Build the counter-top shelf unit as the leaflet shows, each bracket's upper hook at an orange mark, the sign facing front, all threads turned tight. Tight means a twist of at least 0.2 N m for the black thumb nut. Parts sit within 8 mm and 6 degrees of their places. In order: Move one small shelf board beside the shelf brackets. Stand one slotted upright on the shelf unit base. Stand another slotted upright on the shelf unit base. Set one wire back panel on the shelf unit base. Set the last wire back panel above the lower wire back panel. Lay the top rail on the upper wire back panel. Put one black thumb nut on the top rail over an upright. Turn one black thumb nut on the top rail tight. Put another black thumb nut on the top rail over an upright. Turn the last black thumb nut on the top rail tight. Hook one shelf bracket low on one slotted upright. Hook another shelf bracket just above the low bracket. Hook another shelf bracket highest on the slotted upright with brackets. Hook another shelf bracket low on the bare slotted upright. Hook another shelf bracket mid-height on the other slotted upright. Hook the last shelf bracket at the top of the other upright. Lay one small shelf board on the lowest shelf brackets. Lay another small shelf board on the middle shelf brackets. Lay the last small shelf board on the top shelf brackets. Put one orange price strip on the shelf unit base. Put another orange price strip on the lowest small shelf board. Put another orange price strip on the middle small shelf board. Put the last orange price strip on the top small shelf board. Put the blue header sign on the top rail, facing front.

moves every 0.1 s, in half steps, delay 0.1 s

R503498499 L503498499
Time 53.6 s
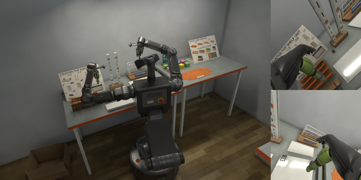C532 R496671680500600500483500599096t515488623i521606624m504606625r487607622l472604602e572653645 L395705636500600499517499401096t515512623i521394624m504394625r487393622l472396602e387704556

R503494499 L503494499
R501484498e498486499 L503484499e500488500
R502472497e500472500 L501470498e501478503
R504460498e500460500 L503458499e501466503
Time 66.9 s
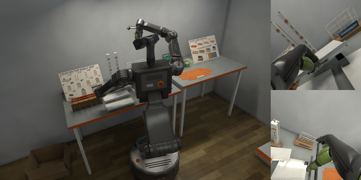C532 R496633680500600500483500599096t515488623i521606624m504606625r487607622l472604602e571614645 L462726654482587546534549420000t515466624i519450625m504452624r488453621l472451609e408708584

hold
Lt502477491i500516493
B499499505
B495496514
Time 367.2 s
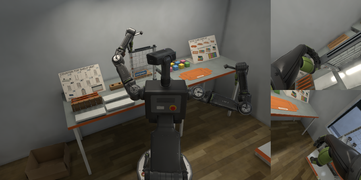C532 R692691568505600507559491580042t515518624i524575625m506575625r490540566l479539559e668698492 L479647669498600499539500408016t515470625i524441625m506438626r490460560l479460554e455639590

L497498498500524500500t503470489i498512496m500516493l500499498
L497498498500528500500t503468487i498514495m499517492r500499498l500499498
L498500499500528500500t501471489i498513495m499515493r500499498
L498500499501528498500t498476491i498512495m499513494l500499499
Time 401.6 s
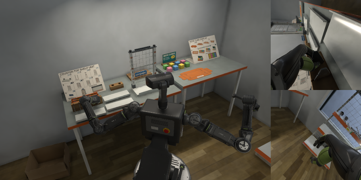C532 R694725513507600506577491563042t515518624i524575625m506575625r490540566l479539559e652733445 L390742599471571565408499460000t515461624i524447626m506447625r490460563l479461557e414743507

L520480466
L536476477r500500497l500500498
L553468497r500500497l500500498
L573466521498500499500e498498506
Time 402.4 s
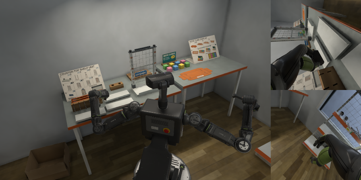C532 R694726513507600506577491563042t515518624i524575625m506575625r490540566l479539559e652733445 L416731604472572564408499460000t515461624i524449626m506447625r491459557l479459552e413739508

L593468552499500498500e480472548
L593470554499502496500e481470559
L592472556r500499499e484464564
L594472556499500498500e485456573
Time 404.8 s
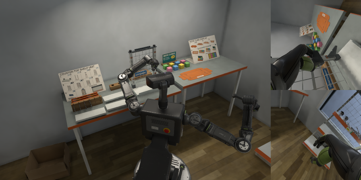C532 R694726513507600506577491563042t515518624i524575625m506575625r490540566l479539559e652733445 L538698674479579558409505460000t515461624i524449625m506447625r490457556l478459551e466683597

L546484530e560490509
L520490516502500499500
hold
hold
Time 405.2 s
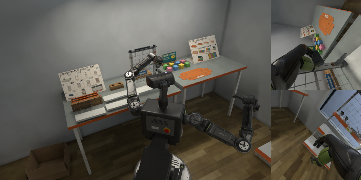C532 R694726513507600506577491563042t515518624i524575625m506575625r490540566l479539559e652733445 L545696678480579558408506460000t515461624i524449625m506447625r490457556l478459551e474682599

hold
hold
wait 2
L496496499
hold
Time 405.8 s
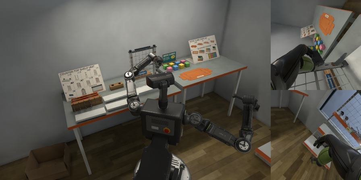C532 R694726513507600506577491563042t515518624i524575625m506575625r490540566l479539559e652733445 L545696678480578559408506460000t515461624i524449625m506447625r490457556l478459551e474682599

L496498499
hold
hold
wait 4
L498500506501498498500
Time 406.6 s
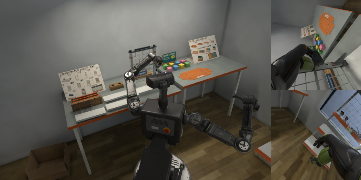C532 R694726513507600506577491563042t515518624i524575625m506575625r490540566l479539559e652733445 L545696678480578559408506460000t515461624i524449625m506447625r490457556l478459551e474682599

L499502510502498494500
L499504512502498494500
L499504512502496494500
hold
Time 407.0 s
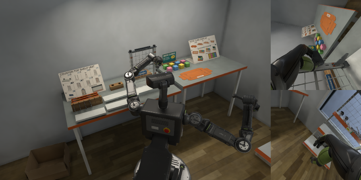C532 R694726513507600506577491563042t515518624i524575625m506575625r490540566l479539559e652733445 L545697680482579559410510458000t515461624i524449625m506447625r490457556l478459551e474683599

hold
hold
Lt503489497i497507497
hold
hold
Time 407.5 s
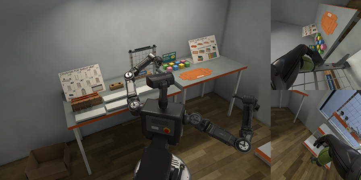C532 R694726513507600506577491563042t515518624i524575625m506575625r490540566l479539559e652733445 L545697680482578559410511458000t515462624i524449625m506447625r490457556l478459551e474683599

L498498501
L495498503
L494498505
L494498505
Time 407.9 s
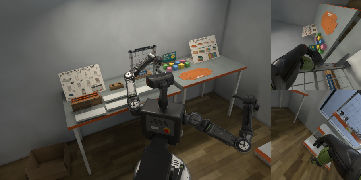C532 R694726513507600506577491563042t515518624i524575625m506575625r490540566l479539559e652733445 L545697681482578559410511458000t515461624i523449625m506447625r490457556l478459551e474684599

L499498504
L501498504
hold
hold
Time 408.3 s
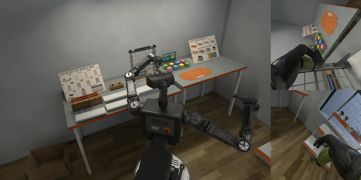C532 R694726513507600506577491563042t515518624i524575625m506575625r490540566l479539559e652733445 L545697681482579559410511458000t516461624i523448625m506447625r490457556l478459551e475684599

L496498501
L490498497t501489496m500503499
L490498497
L492498498498500499500
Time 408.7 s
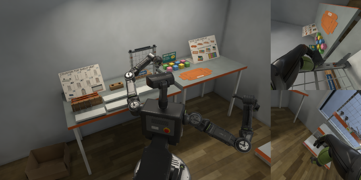C532 R694726513507600506577491563042t515518624i524575625m506575625r490540566l479539559e652733445 L544697681482578559410511458000t515461624i523449625m506447625r490457556l478459551e474684599

L498496499
L503496503499500498500
L503496503499500498500
hold
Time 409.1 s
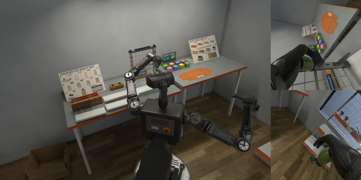C532 R694726513507600506577491563042t515518624i524575625m506575625r490540566l479539559e652733445 L544697682483579558410511458000t515461624i523449625m507447625r490457556l478459551e475684600

L498500501
L496500501504500501500
L496502501507500504500
L496502501507500504500
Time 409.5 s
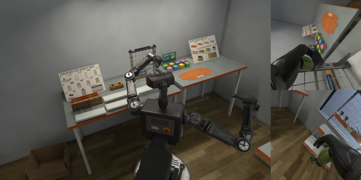C532 R694726513507600506577491563042t515518624i524575625m506575625r490540566l479539559e652733445 L544697682482578560410511458000t515461624i523449625m507447625r490457556l478459551e474684600

L498502501508500502500
L499502502
L499500502502500501500
L496500499501500502500
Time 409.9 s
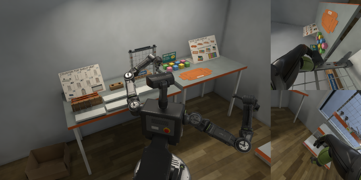C532 R694726513507600506577491563042t515518624i524575625m506575625r490540566l479539559e652733445 L544697682481575563410511459000t515461624i523449625m507447625r490457556l478459551e474684600

L494500498
L496500501504500501500
L498500501
L498502499502500501500
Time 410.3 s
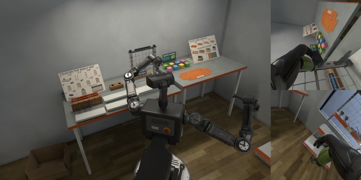C532 R694726513507600506577491563042t515518624i524575625m506575625r490540566l479539559e652733445 L544698682480574564409511459000t515461624i523449625m507447625r490457556l478459551e473685600

hold
hold
Li499506498m499504498
hold
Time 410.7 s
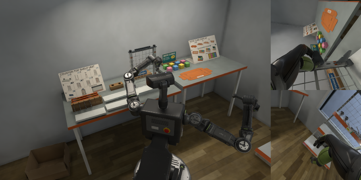C532 R694726513507600506577491563042t515518624i524575625m506575625r490540566l479539559e652733445 L544698682479573565409511459000t515461624i523449625m506447625r490457556l478459551e473685599

hold
L499498502
L499500502496500499500
L499500504
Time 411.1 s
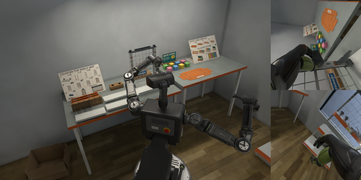C532 R694726513507600506577491563042t515518624i524575625m506575625r490540566l479539559e652733445 L544698683480574564409511459000t515461624i524448626m506447625r490457556l478459551e473685600

L496500505
L494498507
L494498507
L494498507
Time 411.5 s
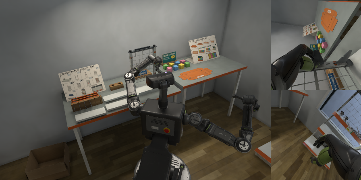C532 R694726513507600506577491563042t515518624i524575625m506575625r490540566l479539559e652733445 L544698684480575563409510459000t516461624i524448626m506447625r490457556l478459551e474685600

hold
L494500505
L494502505
L495504503502500501500
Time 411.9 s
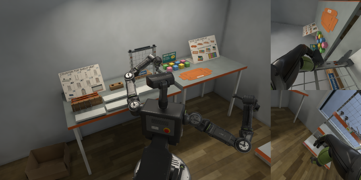C532 R694726513507600506577491563042t515518624i524575625m506575625r490540566l479539559e652733445 L543698684480575563409510459000t516461624i524448626m506447625r490457556l478459551e474685600

L498508501504500501500
L498510501504500501500
L496512499505500504500
L497510497507502504500
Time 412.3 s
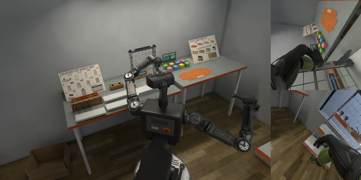C532 R694726513507600506577491563042t515518624i524575625m506575625r490540566l479539559e652733445 L544700684480573565409511460000t516461624i524448626m506447625r490457556l478459551e472686600

L499506498
L499502498t500490497i498507497
hold
hold
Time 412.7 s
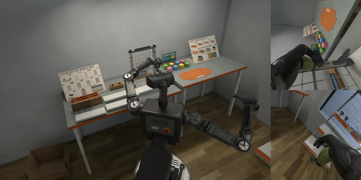C532 R694726513507600506577491563042t515518624i524575625m506575625r490540566l479539559e652733445 L544701683479571568409510461000t515461624i524449625m506447625r490457556l478459551e471687600

hold
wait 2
Lt500494498i499504499m500502499
Lt500499500i500501500m500501500
Lt500502500i500498500m500498500
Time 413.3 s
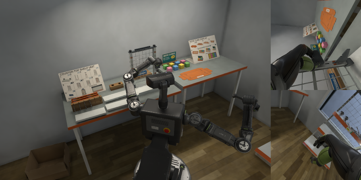C532 R694726513507600506577491563042t515518624i524575625m506575625r490540566l479539559e652733445 L544701683479571568409510461000t515462624i524448626m506446626r490457556l478459551e471687600

Lt500504500i500496500m500496500
Lt500509500i500488500m500490500r500501502l500501501
Lt500511500i500486500m500489500r500502503l500501503
Lt500506500i500490500m500492500r500502507l500502506
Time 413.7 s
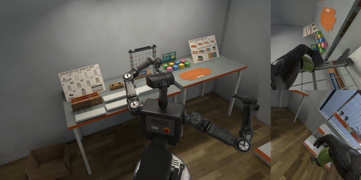C532 R694726513507600506577491563042t515518624i524575625m506575625r490540566l479539559e652733445 L543701684479571567409510461020t515471625i524436626m506436625r490458558l478460553e471687600

Li500496500r500500505
Lr500501503
Lr500500502l501500502
L502492494r500500502
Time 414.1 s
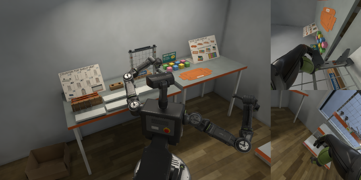C532 R694726513507600506577491563042t515518624i524575625m506575625r490540566l479539559e652733445 L543701684479571567409510461022t515472624i524434626m506434625r490459563l478461557e471687600

L505480483r500500502l501500502
L506468471r500500502l500500502e498476491
L508460465
L510452459r500501501
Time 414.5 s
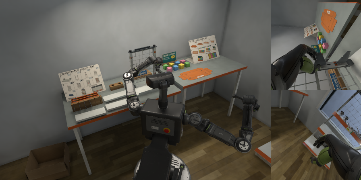C532 R694726513507600506577491563042t515518624i524575625m506575625r490540566l479539559e652733445 L545695678479571568409510461022t515472624i524434626m506434625r490459565l479461559e471683598

L512442451
L493446444
L455466441
L418488445
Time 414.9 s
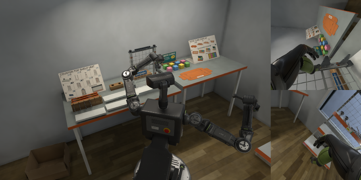C532 R695726513507600506577491563042t515518624i524575625m506575625r490540566l479539559e652733445 L543685667479570568409510461022t515472624i524434626m506434626r490460566l479461559e466678595

L402506451498498501500e404512470
L399516452e406516465
L401524453497500503500e407526461
L403528453
